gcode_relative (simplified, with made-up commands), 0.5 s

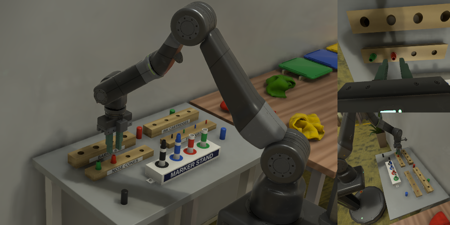R 596 145 80, -1 0 -100, 1 -100 0, 28. Base. Camera -517 1135 960, 60 -67 -44, -72 -69 8

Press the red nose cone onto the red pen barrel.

G91 G1 X-0.5 Y0.6 Z-7.2
